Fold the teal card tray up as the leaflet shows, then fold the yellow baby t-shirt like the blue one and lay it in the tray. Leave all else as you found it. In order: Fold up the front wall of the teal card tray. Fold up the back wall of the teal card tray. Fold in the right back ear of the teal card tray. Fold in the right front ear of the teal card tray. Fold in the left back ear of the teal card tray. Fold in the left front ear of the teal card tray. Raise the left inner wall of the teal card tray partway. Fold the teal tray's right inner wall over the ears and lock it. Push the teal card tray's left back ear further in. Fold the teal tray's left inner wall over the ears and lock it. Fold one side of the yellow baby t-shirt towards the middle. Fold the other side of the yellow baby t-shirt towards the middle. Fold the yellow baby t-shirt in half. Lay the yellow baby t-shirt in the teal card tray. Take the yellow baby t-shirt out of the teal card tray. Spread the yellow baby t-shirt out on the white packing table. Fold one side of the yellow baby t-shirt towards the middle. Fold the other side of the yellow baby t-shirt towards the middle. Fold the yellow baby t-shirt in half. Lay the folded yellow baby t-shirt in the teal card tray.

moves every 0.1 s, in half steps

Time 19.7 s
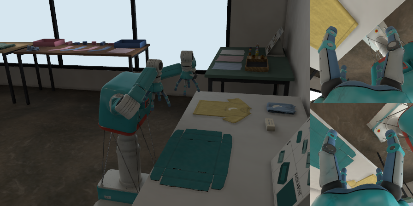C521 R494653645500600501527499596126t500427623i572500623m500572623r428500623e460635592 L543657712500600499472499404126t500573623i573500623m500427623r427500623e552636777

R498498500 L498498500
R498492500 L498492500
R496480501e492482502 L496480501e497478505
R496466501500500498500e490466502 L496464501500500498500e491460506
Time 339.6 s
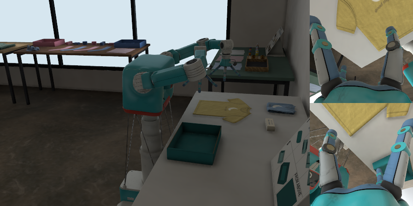C521 R561647692500600500481500402126t500427623i595500610m500573623r404500608e542602623 L613651754499600501473501404126t500573623i595500610m500428623r404500609e587609820

B502475485
B501474485
B501474484
R498496499 L496496499 B501473488
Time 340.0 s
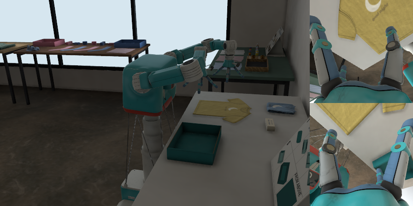C521 R561647689500600500476500403126t500427623i595500610m500573623r404500608e539602620 L616651747500600501468501405126t500573623i595500610m500428623r404500609e594609815

B500472492
hold
hold
hold
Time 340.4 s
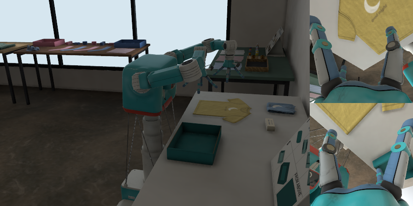C521 R560647688500600500476500403126t500427623i595500610m500573623r404500608e538602620 L616651747500600501468501405126t500573623i595500610m500428623r404500609e594609814

hold
hold
hold
hold
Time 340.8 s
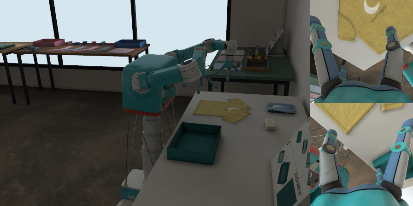C521 R560647688500600500475500403126t500427623i595500610m500573623r404500608e537602620 L616651746500600501467501406126t500573623i595500610m500428623r404500609e595609813

hold
Rt500501500i501500499m500498500 L500498498t500499500m500501500 B500500500
R498500507t500510500m500490500 L500498492t500491500m500510500
R496502516t500512500m500487500 L501496481t500488500m500512500
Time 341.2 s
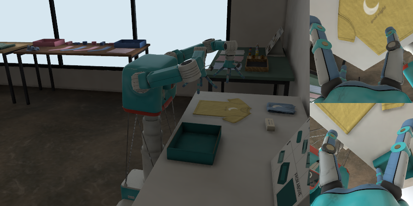C521 R560647688500600500474500403126t500430624i595500610m500569623r404500608e537602620 L616651745500600501467501406126t500570624i595500610m500431623r404500609e595609812

R498508525t500511500m500488500 L509498471t500489500m500511500
R500512531500502500500t500508500m500488500 L513502462t500492499m500511499
R500512531t500506500m500488500 L514502457t500494500m500511500
R497514530t500505500m500488500 L512502456t500495500m500512500
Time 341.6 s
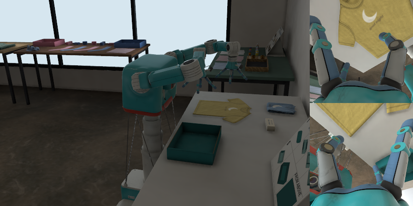C521 R560650694500600500474500404097t500443624i595500610m500553623r404500608e540603625 L619652737499600501467501406098t500557623i595500610m500446623r404500609e597610804

R497516530t500505500m500488500 L512504456500498498500t500494500m500513500
R497516530500502500500t500507500m500488500 L512508458t500493499m500512500
R497516530t500508500m500488500 L512508458t500492500m500512500
R497518530502502500500t500509500m500495500 L510510456498500500500t500492500m500505500
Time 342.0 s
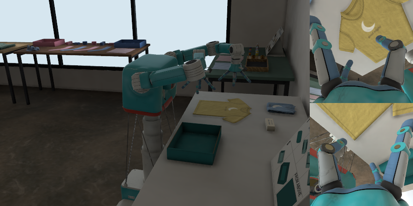C521 R560654700500600499473499404075t500451624i595500610m500540623r404500608e544604630 L622654728500600501468501405076t500549623i595500610m500460623r404500609e599611795

R497520528t500508500m500495500 L510512456t500492500m500505500
R496520526500502500500t500508500 L512514458t500493500m500504500
R498520525t500501499 L510516458t500499500m500502500
R498522523500502500500t500505499i500500499m500490498r502500501 L508518457t500490498i499500500m500516496r502500501
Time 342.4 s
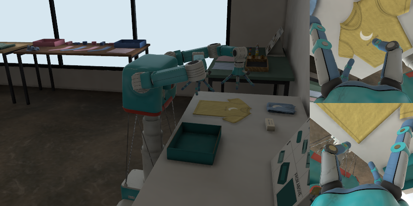C521 R560658705500600500472500404062t500460624i595500610m500536623r404500608e546607635 L625657720499600501468501405063t500541623i595500610m500464623r404500609e599613785

R497524521t500505500i502500498m500499500r501500500 L508518459500500498500t500496500i501500499m500501500r500500499
R497524521501502498500i502500498r499500500 L509520461t500495500r499500499
R497524521t500501500m500501500 L507522463i502500498
R497526519500502500500t500502500i503500497m500502500r499500500 L505524464i503500497
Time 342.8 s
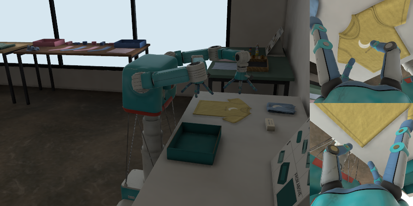C521 R559665711500600500470500405055t500464623i594500611m500533623r404500608e548609639 L627662710500600501468501405055t500535623i594500611m500467623r403500608e598616775

R499528519 L505526464i503500497
R500528516500502500500 L505528464
R500528515 L502530467498500499500
R497528513 L500530469
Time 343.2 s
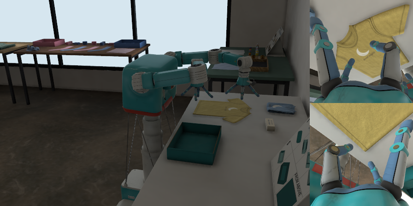C521 R560671714500600500469500405055t500466623i593500611m500534623r404500609e550613643 L628669702500600500468500405056t500535623i593500611m500466623r403500608e597619767

R497530513 L501532473
R499530511 L499536473
R500530508 L499540478
R498530507 L499538482
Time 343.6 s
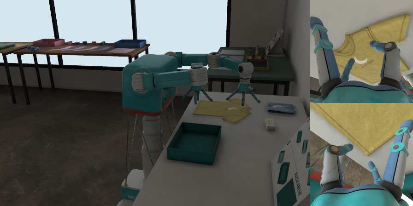C521 R560677716500600500469500405055t500466623i593500611m500534623r404500609e551617645 L629676697500600500468500405056t500535623i593500611m500466623r403500608e595624760

R497524505 L499530488
R499516502 L498522492
R499508502 L499510496
L498502499
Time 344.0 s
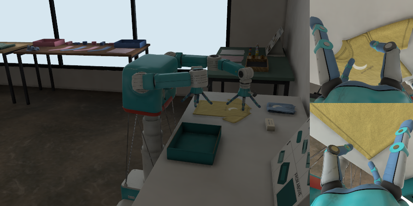C521 R560683717500600500469500405055t500466623i593500611m500534623r404500609e551620646 L629683694500600500468500405056t500535623i593500611m500466623r403500608e593627757

hold
hold
hold
hold
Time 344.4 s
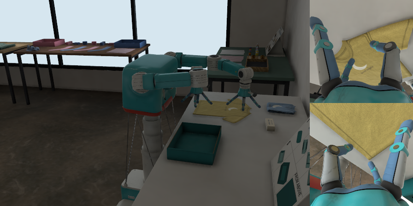C521 R560683717500600500469500405055t500466623i593500611m500534623r404500609e551620646 L629683694500600500468500405056t500535623i593500611m500466623r403500608e594627757

R498504500 L498502500
R498510500 L498510500
R498518500 L498518500
R498522500 L500522500
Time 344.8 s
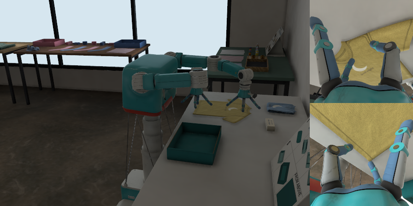C521 R560685717500600500469500405055t500466623i593500611m500534623r404500609e552621646 L629686694500600500468500405056t500535623i593500611m500466623r403500608e593628757

R498526500 L498524500
R498526500 L498524500
R498520500 L498520500
R498512500 L498514500
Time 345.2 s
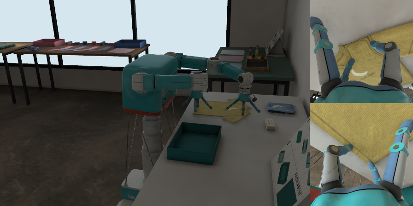C521 R560691717500600500469500405055t500466623i593500611m500534623r404500609e552624646 L629691694500600500468500405056t500535623i593500611m500466623r403500608e593631757

R498506500
hold
hold
hold
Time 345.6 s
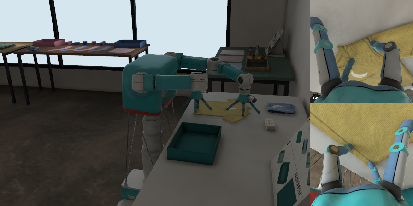C521 R560692717500600500469500405055t500466623i593500611m500534623r404500609e552625646 L629692694500600500468500405056t500535623i593500611m500466623r403500608e593632757

L498498500
R500500500 L498502500
R500504500 L498506500
R498506500 L500506500
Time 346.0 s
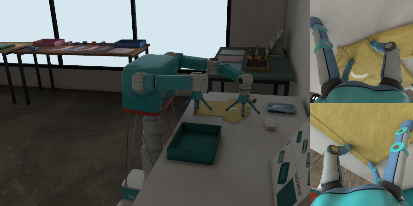C521 R560693717500600500469500405055t500466623i593500611m500534623r404500609e552626646 L628693694500600500468500405056t500535623i593500611m500466623r403500608e593633757

R498504500 L500504500
R498504500 L499504502
R498506500 L499508502
Rt500499500
